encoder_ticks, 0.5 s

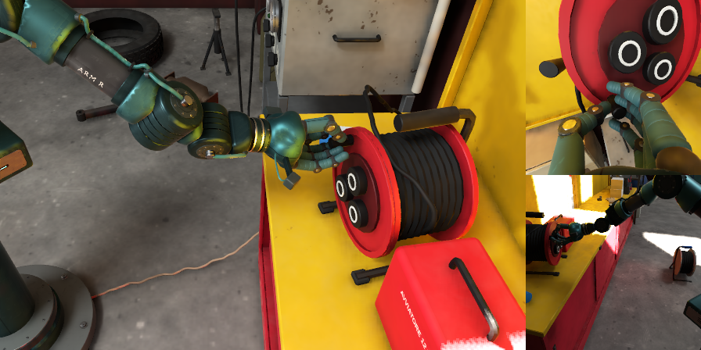R joints -28 55 80 -31 -23 167, 724 545 927, 53 80 -28, -29 -14 -95, 8, tips 0 -13 142, 35 -1 144, 12 10 147, -12 18 148, -35 -1 144. Camera 1046 -59 1501, -45 55 -71, 75 66 3
1735,2675,2959,1701,1781,3952,8,0,-13,142,35,-1,144,12,10,147,-12,18,148,-35,-1,144

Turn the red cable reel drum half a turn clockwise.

1736,2668,2974,1699,1773,3942,11,0,-14,143,35,0,144,12,11,147,-12,19,148,-35,0,144
